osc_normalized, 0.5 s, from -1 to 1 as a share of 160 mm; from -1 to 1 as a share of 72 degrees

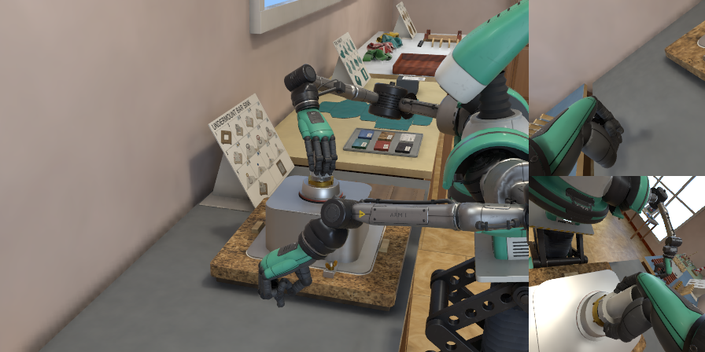R 446 -28 1012, 0 0 -100, -61 79 0, 53, tips 14 12 124, 21 81 125, 4 80 126, -13 79 122, -27 84 110. L 421 415 903, 1 0 -100, -100 -9 -1, 0, tips 22 -44 81, 17 -48 125, 6 -43 75, -10 -40 66, -22 -38 60. Base. Camera 168 1330 1513, 28 -89 -36, -95 -30 0

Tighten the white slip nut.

[-0.010, 0.013, -0.005, -0.007, 0.003, -0.742, 0.30, 0.016, 0.182, -0.038, -0.006, -0.128, -0.015, -0.001, -0.064, -0.010, 0.000, -0.035, 0.000, 0.002, -0.067, -0.003, 0.000, 0.000, 0.000, 0.000, 0.000, 0.000, 1.00, 0.000, 0.000, 0.000, 0.000, 0.000, 0.000, 0.000, 0.000, 0.000, 0.000, 0.000, 0.000, 0.000, 0.000, 0.000, 0.000, 0.000, 0.000]
